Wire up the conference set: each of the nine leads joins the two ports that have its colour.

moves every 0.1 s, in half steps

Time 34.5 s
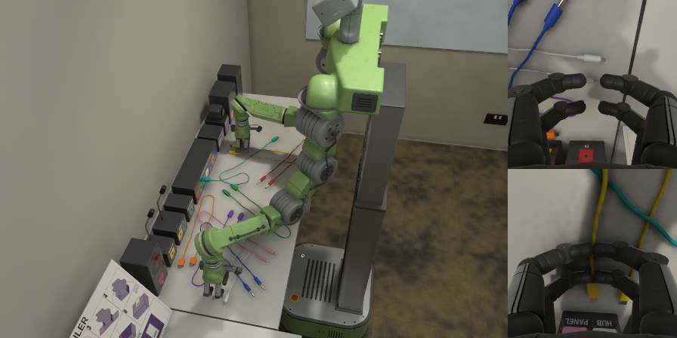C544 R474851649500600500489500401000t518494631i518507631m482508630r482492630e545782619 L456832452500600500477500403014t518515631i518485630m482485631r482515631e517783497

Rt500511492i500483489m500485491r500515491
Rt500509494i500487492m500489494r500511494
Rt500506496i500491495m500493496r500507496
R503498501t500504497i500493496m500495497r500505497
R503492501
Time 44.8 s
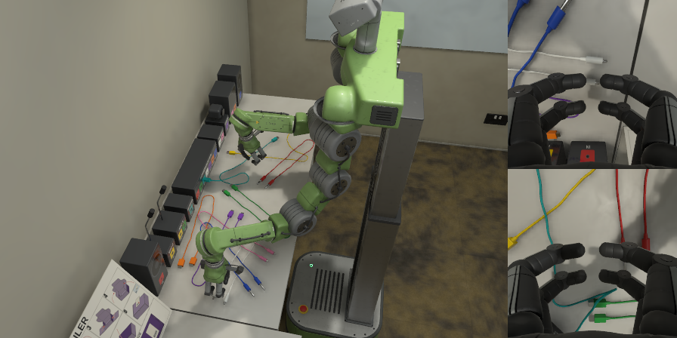C544 R486830605515597517574500433014t518485631i518515630m482515631r482485631e553771596 L457832453500600500477500403014t518515631i518485630m482485631r482515631e525785487

R445498409503418498500
R438496409504418500500
R435498408504420500500
R432498407503424501500
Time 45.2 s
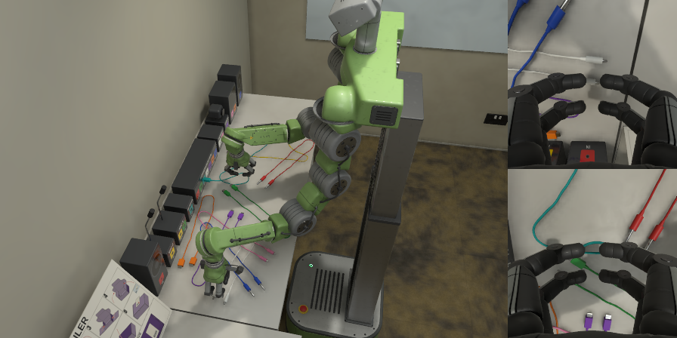C544 R472830585504596528599499488014t518485631i518515630m482515631r482485631e544768588 L457832453500600500477500403014t518515631i518485630m482485631r482515631e525785487

R430496408504426503500
R430496408502428503500e457482455
R431498406502432503500e456478454
R431498406503438505500
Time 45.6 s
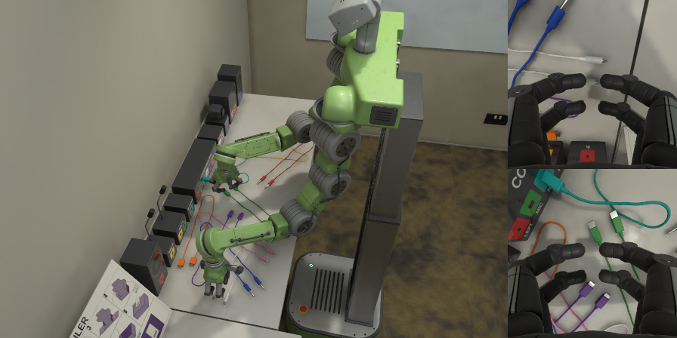C544 R456830565489595529591498541014t518485631i518515630m482515631r482485631e534764578 L457832452500600500477500403014t518515631i518485630m482485631r482515631e525785487

R435502408501442506500
R443526422500452504500
R454552443499464503500
R473562472497480504500
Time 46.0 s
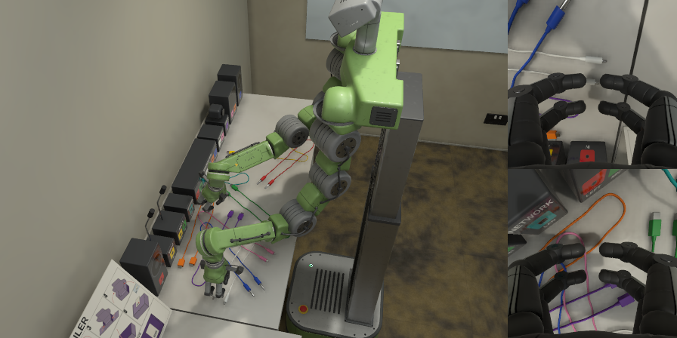C544 R443836547478594525570498571014t518485631i518515630m482515631r482485631e524761568 L457832452500600500477500403014t518515631i518485630m482485631r482515631e525785487

R490556494
R498534505
hold
hold
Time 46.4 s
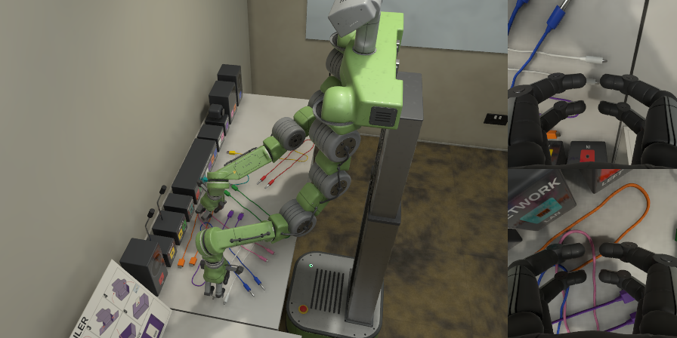C544 R441843546476594523568499573014t518485631i518515630m482515631r482485631e522762567 L457832453500600500477500403014t518515631i518485630m482485631r482515631e525785487

hold
R511510496
R519522489
R516526491499500503500
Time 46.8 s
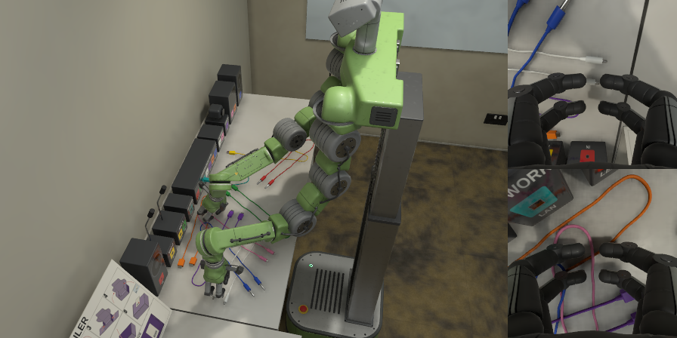C544 R443846545476594523568500573014t518485631i518515630m482515631r482485631e523764567 L457832452500600500477500403014t518515631i518485630m482485631r482515631e525785487

R507522496
R505516502
hold
hold
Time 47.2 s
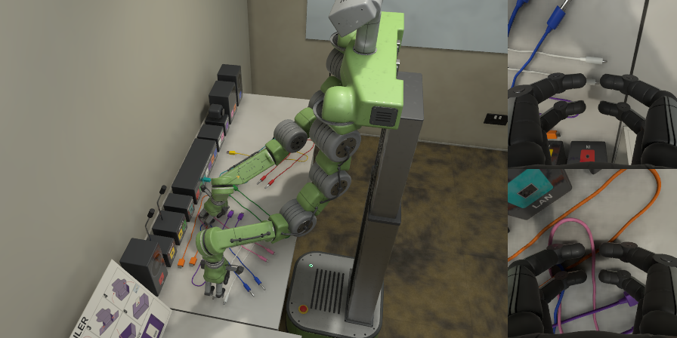C544 R444849544474594523568501573014t518485631i518515630m482515630r482485630e523765567 L457832453500600500477500403014t518515631i518485630m482485631r482515631e525785487

hold
Rt500504500i500496500m500497500r500504500
Rt500505500i500495500m500496500r500505500
Rt500505500m500496500
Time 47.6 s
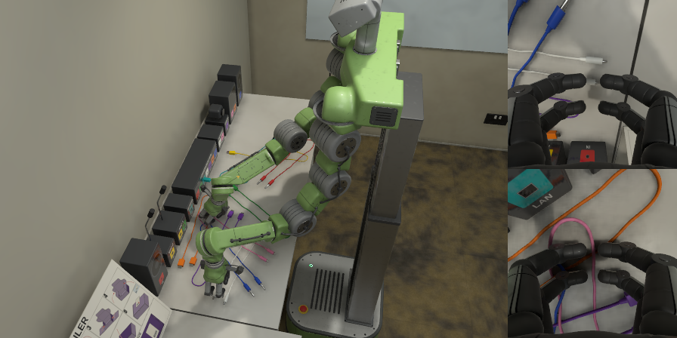C544 R444849544474594523568501573009t518488631i518513630m482513630r482487630e523765567 L457832452500600500477500403014t518515631i518485630m482485631r482515631e525785487

Rt500504500i500495500m500496500r500505500
Rt500503500i500495500m500496500r500505500
Rt500503500i500495500m500496500
Rt500504500i500495500m500496501r500505500
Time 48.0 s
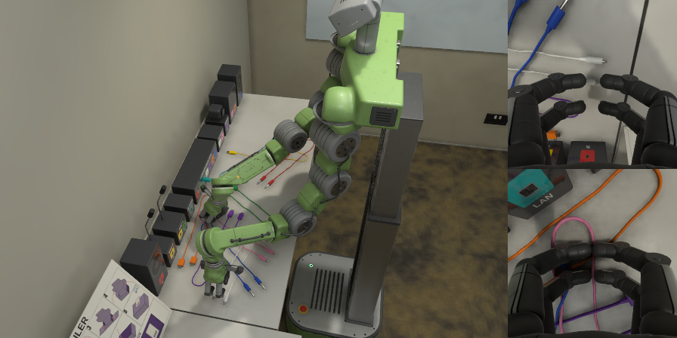C544 R444849544474594522568501573000t518492631i518507631m482508630r482491630e523765567 L457832452500600500477500403014t518515631i518485630m482485631r482515631e525785487

Rt500504500i500495500m500496501r500505500
Rt500505500i500495500m500495500r500505500
Rt500505499i500494499m500494499r500501499
R505504504t500506498m500499499
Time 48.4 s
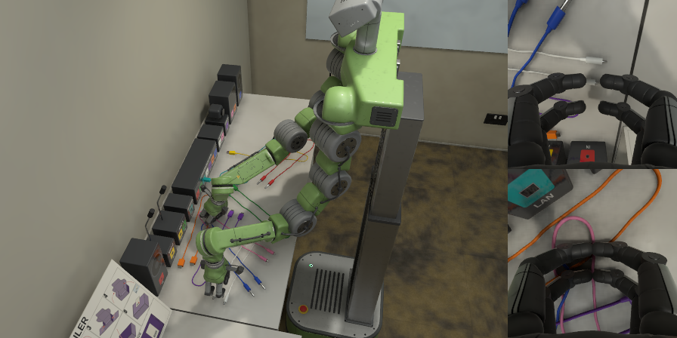C544 R444849544474594522568501573000t518494633i518506633m482507632r482492632e523765567 L457832452500600500477500403014t518515631i518485630m482485631r482515631e525785487

Rt500505496i500492495m500494496r500507496
Rt500510492i500484489m500486491r500516491
Rt500515487i500476480m500478484r500524484
R505500504t500518485i500473477m500475480r500527480
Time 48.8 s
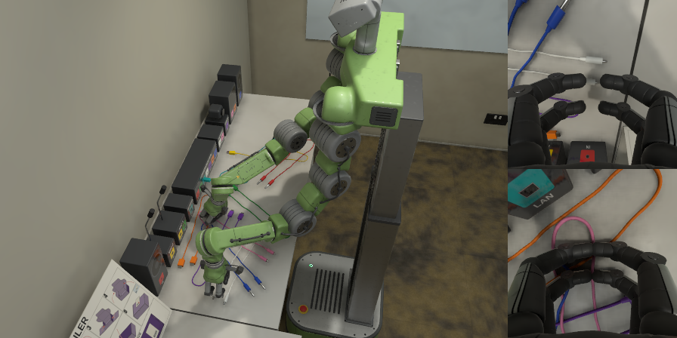C544 R444849544474594522568501573000t518495632i518506632m482507631r482492631e523765567 L457832452500600500477500403014t518515631i518485630m482485631r482515631e525785487

R506492506t500517485
R505478504t500517486
R504464503
R503460501
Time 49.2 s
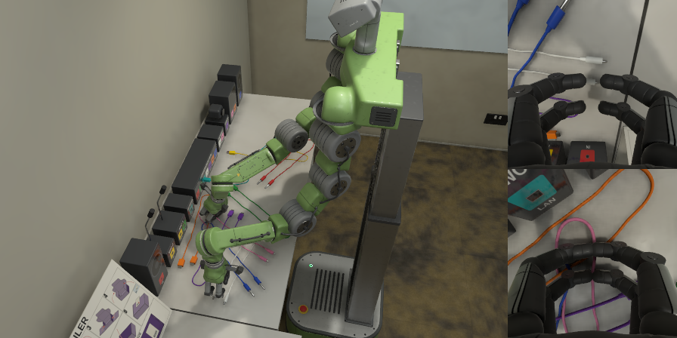C544 R444845544474594523568501573000t518496631i518505631m482507631r482493631e524765568 L457832453500600500477500403014t518515631i518485630m482485631r482515631e525785487

R503474501
hold
R501498502
hold
